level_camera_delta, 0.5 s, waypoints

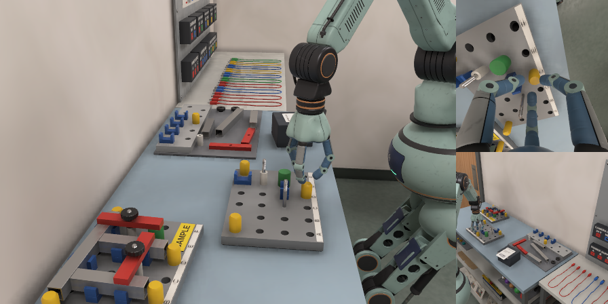R 174 439 857, 1 100 0, 54 0 -84, 29, tips 0 -23 147, 20 12 146, -19 11 146. Base. Camera 1370, 0 41 91, 100 0 0

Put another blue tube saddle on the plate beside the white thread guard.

R437455557499546505501t500501500i499499500m500500500 B500500500
